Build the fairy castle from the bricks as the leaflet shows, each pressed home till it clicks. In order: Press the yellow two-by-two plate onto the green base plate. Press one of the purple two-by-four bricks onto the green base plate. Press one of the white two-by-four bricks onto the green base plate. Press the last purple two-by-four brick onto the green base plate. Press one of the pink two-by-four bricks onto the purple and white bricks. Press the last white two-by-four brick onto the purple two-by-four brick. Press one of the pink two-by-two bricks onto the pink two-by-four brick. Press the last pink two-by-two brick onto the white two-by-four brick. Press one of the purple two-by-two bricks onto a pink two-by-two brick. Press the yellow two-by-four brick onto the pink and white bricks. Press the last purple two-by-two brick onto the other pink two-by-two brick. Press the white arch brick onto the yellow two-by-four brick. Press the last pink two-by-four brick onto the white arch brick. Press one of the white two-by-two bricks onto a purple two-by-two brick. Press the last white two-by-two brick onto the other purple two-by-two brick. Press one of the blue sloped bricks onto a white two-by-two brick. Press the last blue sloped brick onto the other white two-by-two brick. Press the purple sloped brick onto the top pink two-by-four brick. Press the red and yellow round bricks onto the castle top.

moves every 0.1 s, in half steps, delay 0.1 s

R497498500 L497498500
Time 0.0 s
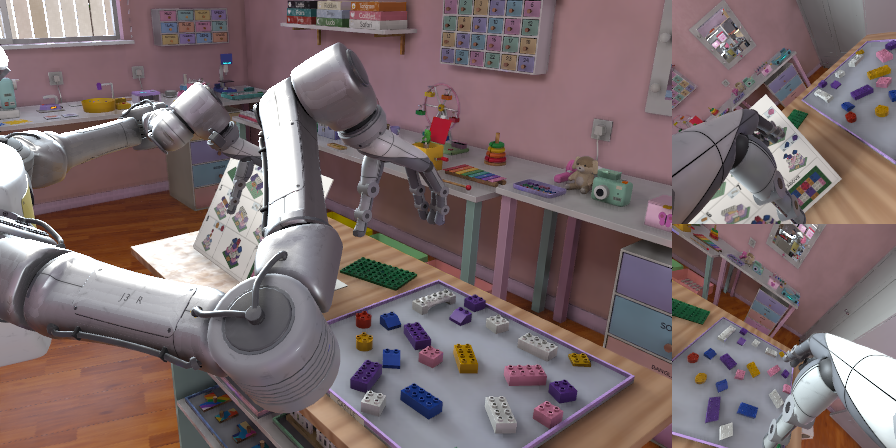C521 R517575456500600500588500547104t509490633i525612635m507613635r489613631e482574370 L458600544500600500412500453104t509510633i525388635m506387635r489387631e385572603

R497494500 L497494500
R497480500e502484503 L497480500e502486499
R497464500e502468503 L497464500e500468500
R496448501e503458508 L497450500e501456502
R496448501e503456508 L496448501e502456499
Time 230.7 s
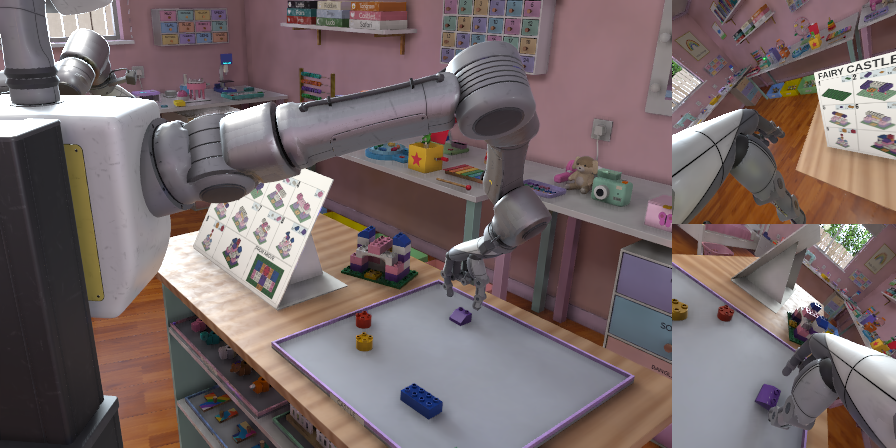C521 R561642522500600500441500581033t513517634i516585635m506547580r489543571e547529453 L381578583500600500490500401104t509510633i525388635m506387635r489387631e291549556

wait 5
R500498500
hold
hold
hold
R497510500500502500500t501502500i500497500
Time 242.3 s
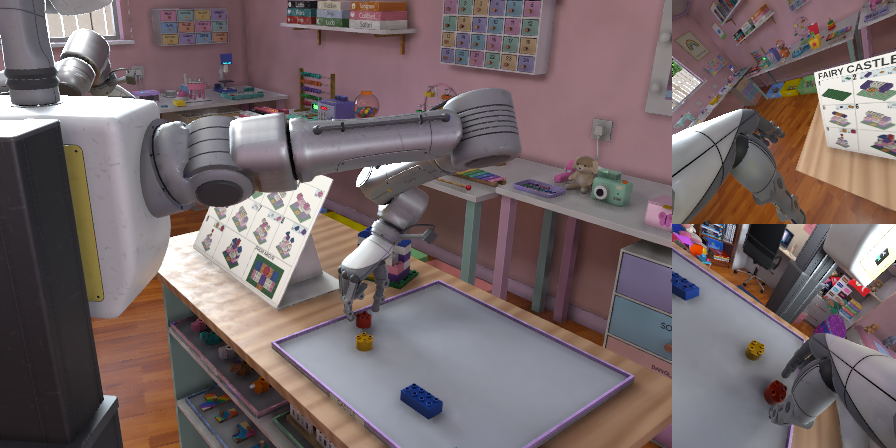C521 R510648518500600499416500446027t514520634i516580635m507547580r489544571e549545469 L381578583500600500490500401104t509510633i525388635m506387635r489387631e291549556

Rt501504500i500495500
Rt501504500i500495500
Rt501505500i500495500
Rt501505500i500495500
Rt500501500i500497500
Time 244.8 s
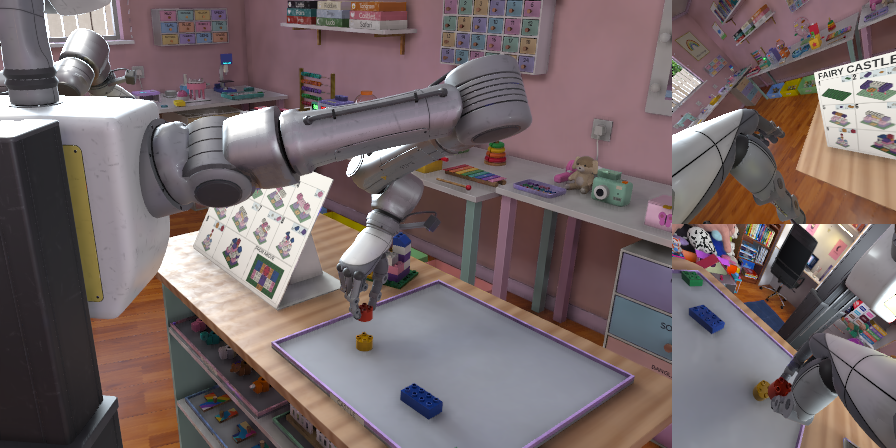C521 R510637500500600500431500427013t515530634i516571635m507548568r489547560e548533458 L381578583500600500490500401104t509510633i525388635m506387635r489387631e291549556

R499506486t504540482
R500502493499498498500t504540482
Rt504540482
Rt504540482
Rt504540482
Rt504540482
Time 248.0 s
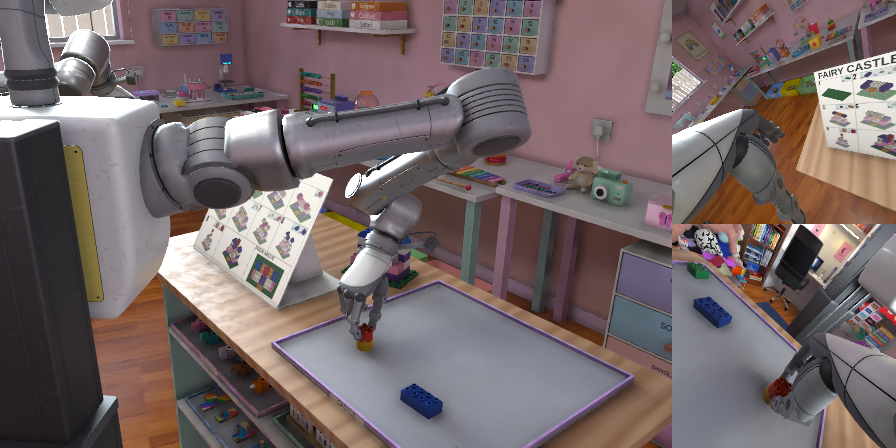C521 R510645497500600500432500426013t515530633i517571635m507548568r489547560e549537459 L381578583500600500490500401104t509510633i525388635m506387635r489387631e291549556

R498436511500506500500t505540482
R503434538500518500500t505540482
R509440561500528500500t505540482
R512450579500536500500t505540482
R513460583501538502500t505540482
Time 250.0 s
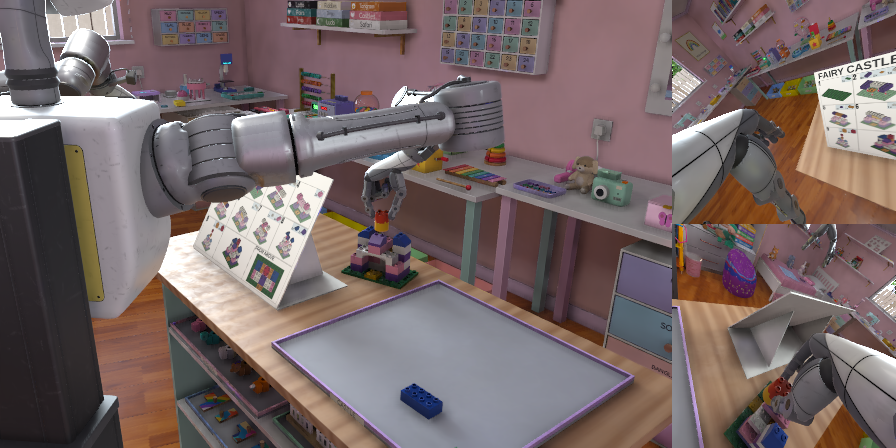C521 R523614571500600499405500532013t515531633i516571635m507548568r489547560e547543482 L381578583500600500490500401104t509510633i525388635m506387635r489387631e291549556

R506520551502524499500t504540482e491516537
R505516534503516498500t504540482
R502510519503510498500t504540482
Rt504540482
R498500501502502499500t504540482
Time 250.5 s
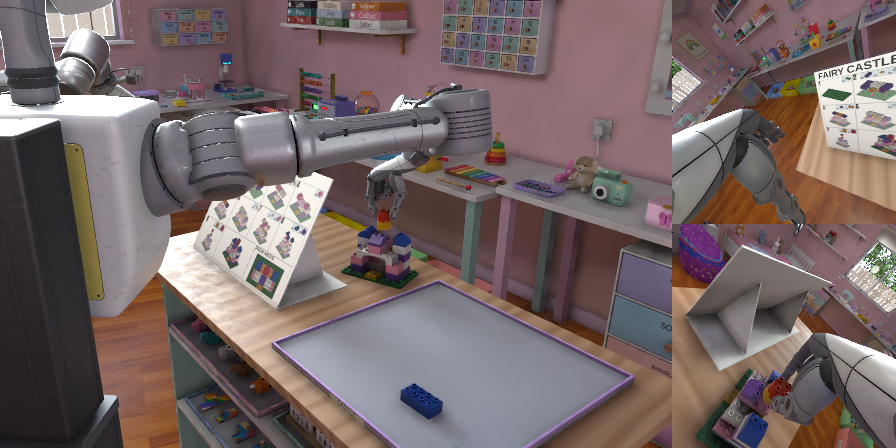C521 R525618583500600499414500550013t515531633i516571635m507548568r489547560e545546489 L381578583500600500490500401104t509510633i525388635m506387635r489387631e291549556

Rt504540482
Rt504540482
Rt504540482
Rt504540482
R498498497t504540482
R499504498t504540482
R501512502t504540482
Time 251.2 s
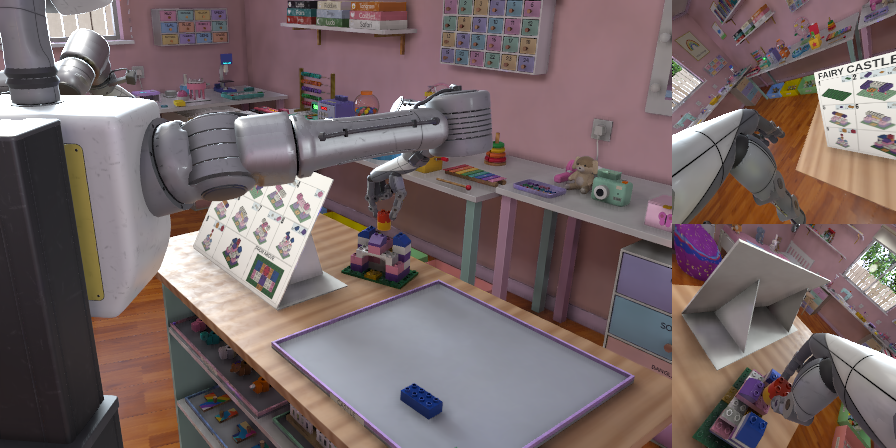C521 R525619584500600500414500551013t515531633i516571635m507548568r489547560e545546489 L381578583500600500490500401104t509510633i525388635m506387635r489387631e291549556

R501518502t504540482
R499520498t504540482
R496518495t504540482
R495514494t504540482
R496510495t504540482
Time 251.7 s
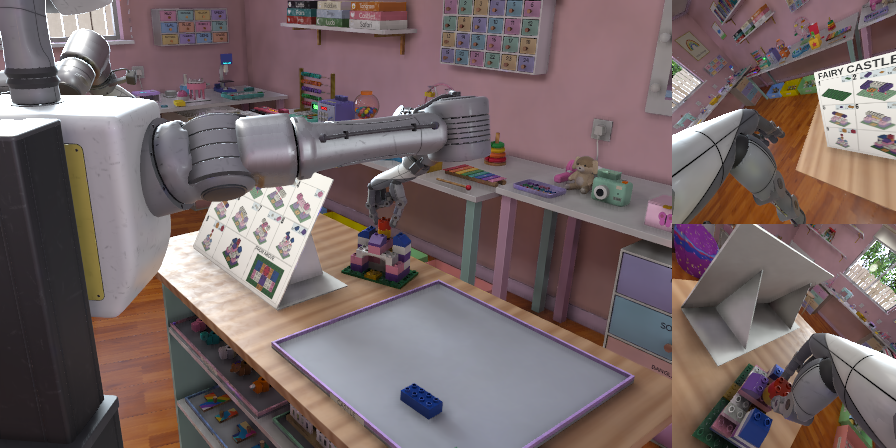C521 R525624584500600500414500551013t515531633i516571635m507548568r489547560e545549490 L381578583500600500490500401104t509510633i525388635m506387635r489387631e291549556

R498506497t504540482
Rt504540482
Rt504540482
Rt504540482
Rt504540482
R497502500t504540482
R496510498t504540482
R498518497t504540482
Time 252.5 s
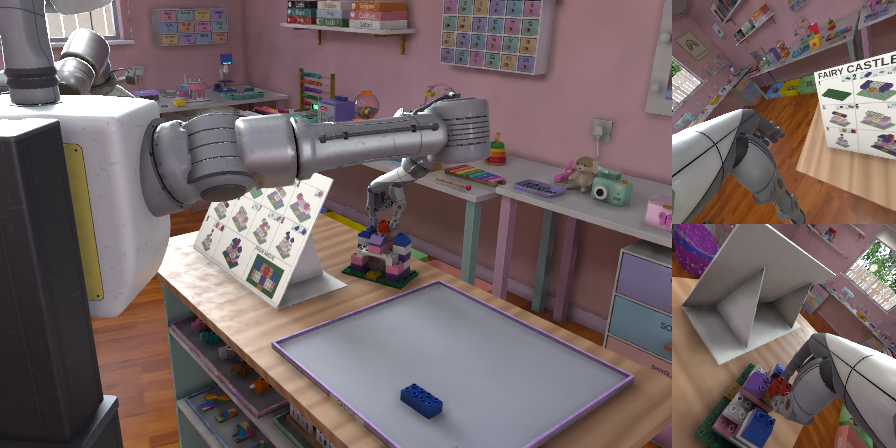C521 R525625584500600500414500551013t515530633i516571635m507548568r489547560e545550490 L381578583500600500490500401104t509510633i525388635m506387635r489387631e291549556

R498524497t504540482
R499526498t504540482
R498526497t505541482
Rt505541482
Rt505541482i508459480
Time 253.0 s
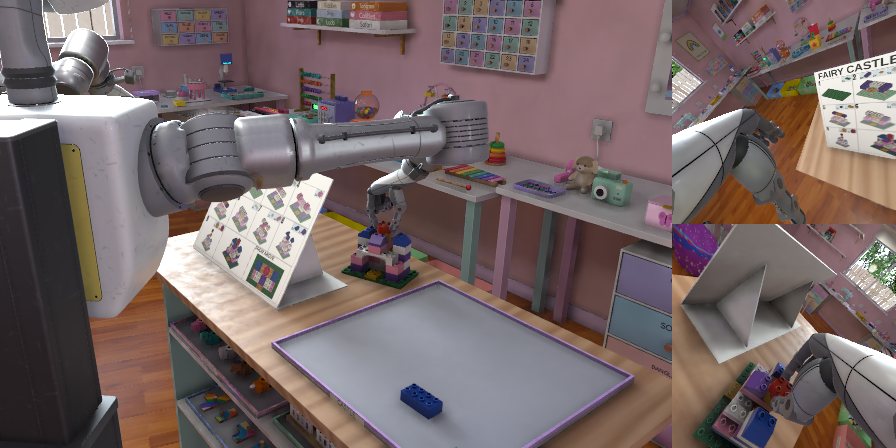C521 R525627583500600501414500551013t515530633i516571634m507548568r489547560e545551490 L380578583500600500490500401104t509510633i525388635m506387635r489387631e291549556

Rt505541482
R498522497t504532488i506468487
R499512498t501511497i502488497
R499500498498500501500t500500499i500501500
R499498498t500500499
Rt500501500i500501500
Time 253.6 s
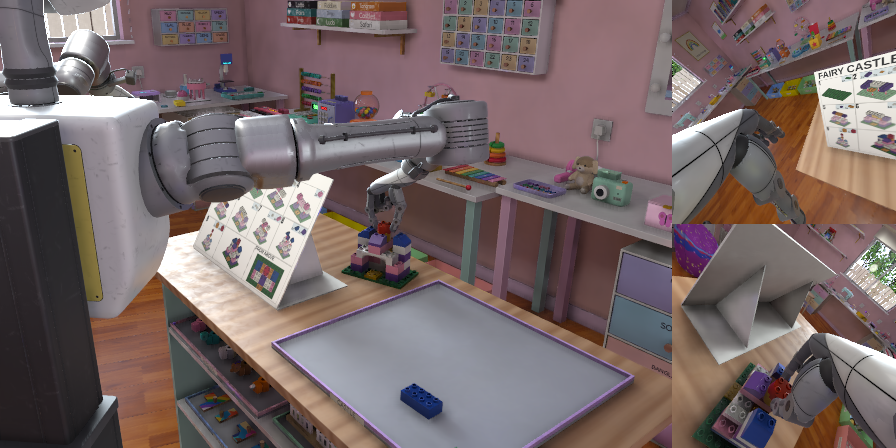C521 R525626584500600500414500551016t515528633i516572635m507548568r489547560e545551490 L381578583500600500490500401104t509510633i525388635m506387635r489387631e291549556

Rt500501500i500501500
R496496495t500499500i500503500
R498488497t499493500i500507500m500499504r500499503
R498472497t498489501i500511501m500499506r500497507
R499446498t498489501i500512501m500500506r500497507e498474501
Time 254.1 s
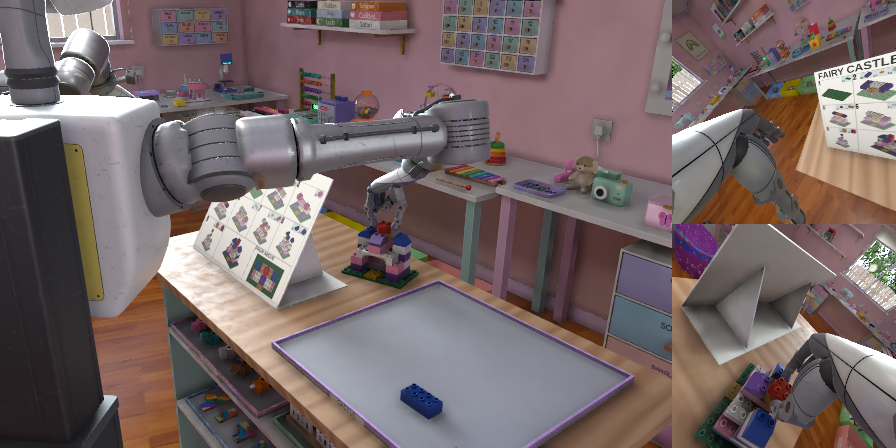C521 R525625584500600500414500551023t514523633i516578635m507548570r489546562e545550490 L381578583500600500490500401104t509510633i525388635m506387635r489387631e291549556

R498424497t499491500i500510500m500500507r500498506
R496408498t499496500i500505500m500500506r500499504
R496404498i500501500m500499505r500500503
R499414498
R499432498
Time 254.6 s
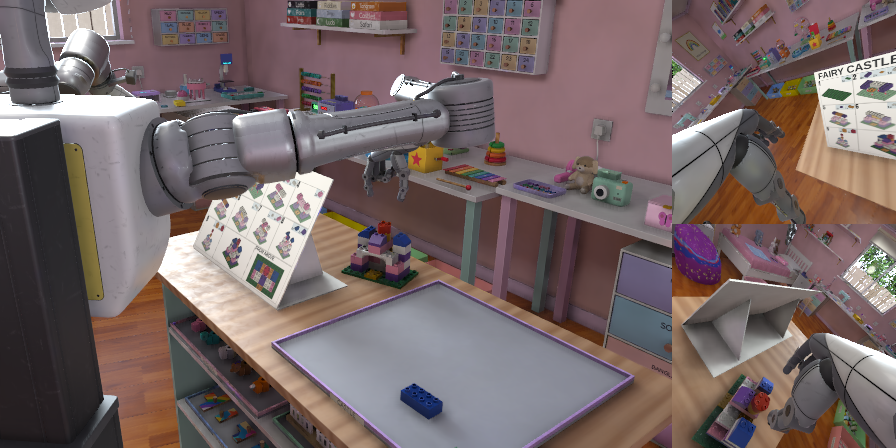C521 R525604583500600500414500551038t512513634i516589636m507547579r489543571e545542487 L381578583500600500490500401104t509510633i525388635m506387635r489387631e291549556

R499454498
R497472500
R497486500
hold
hold
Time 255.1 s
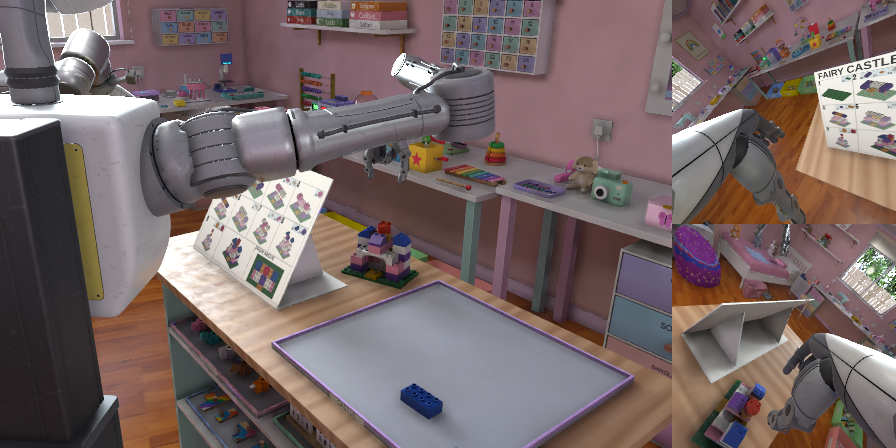C521 R525596584500600500414500551038t512513634i516588636m507547580r489544571e545539487 L381578583500600500490500401104t509510633i525388635m506387635r489387631e291549556

R498498497
hold
hold
R498498497
hold
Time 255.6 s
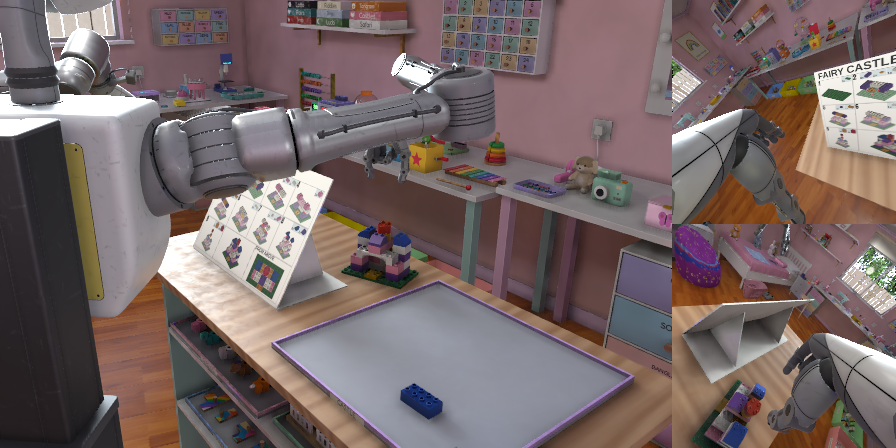C521 R525596583500600500414500551038t512513634i516588636m507547580r489544571e545539487 L381578583500600500490500401104t509510633i525388635m506387635r489387631e291549556

R498498497
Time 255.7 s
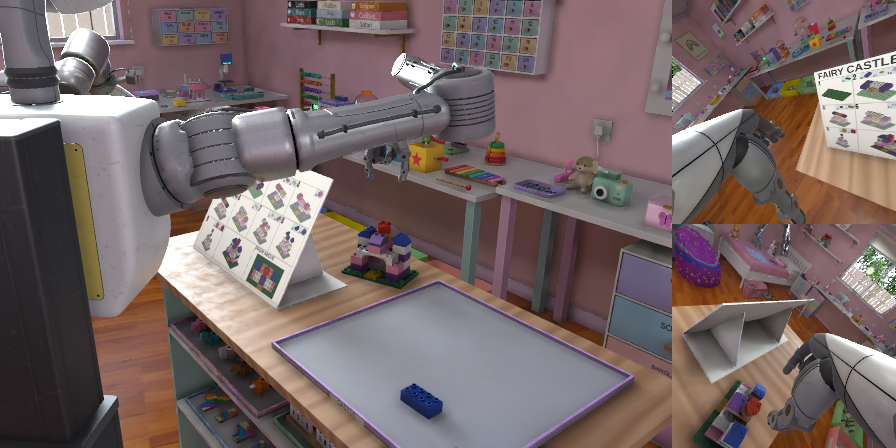C521 R525596583500600500414500551038t512513634i516588636m507547580r489544571e545539487 L381578583500600500490500401104t509510633i525388635m506387635r489387631e291549556

hold
hold
hold
hold
hold
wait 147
done
